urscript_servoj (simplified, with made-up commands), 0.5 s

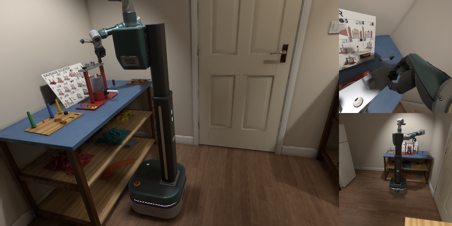R joints 117 60 -121 110 65 -91 109, 531 -333 1062, -1 -1 -100, 48 -88 0, 24, tips 16 19 124, 15 73 125, 6 43 69, -10 41 60, -22 40 54. Torso joints 742. Base. Camera -496 1118 1349, 28 -86 -43, -96 -28 -7
servoj([2.0383, 1.0500, -2.1075, 1.9119, 1.1269, -1.5936, 1.9035])
rq_move(191)
set_thumb([0.016, 0.019, 0.124])
set_index([0.015, 0.073, 0.125])
set_middle([0.006, 0.043, 0.069])
set_ring([-0.010, 0.041, 0.060])
set_little([-0.022, 0.040, 0.054])
set_torso([0.742])
set_base([0.000, 0.000, 0.0000])

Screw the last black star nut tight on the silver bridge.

servoj([2.1066, 1.3429, -2.1290, 1.9536, 1.2230, -0.9942, 0.7637])
rq_move(192)
set_thumb([0.015, 0.020, 0.124])
set_index([0.014, 0.074, 0.125])
set_middle([0.006, 0.043, 0.074])
set_ring([-0.010, 0.040, 0.065])
set_little([-0.021, 0.039, 0.059])
set_base([0.000, 0.000, 0.0001])
